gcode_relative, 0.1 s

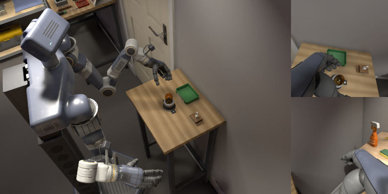R 245 -413 251, 66 33 -68, 56 -81 15, 96, tips 15 -12 123, 21 106 124, 4 106 125, -13 107 122, -28 104 102. L 496 20 206, 3 -72 -69, -86 -38 36, 79, tips 15 0 124, 21 -93 126, 4 -94 125, -12 -95 122, -28 -95 107. Base. Camera 171 -856 1197, 15 63 -76, 93 -35 -10

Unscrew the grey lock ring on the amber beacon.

T2 G91 G1 X1.3 Y-1.4 Z-5.3 A3.7 B-0.5 C-1.5 S76.7
T2 M100 (thumb) 0.0 -5.5 0.6
T2 M100 (index) 0.0 3.1 0.0
T2 M100 (middle) 0.0 1.8 0.0
T2 M100 (ring) 0.0 2.3 0.0
T2 M100 (little) -0.4 1.3 0.5
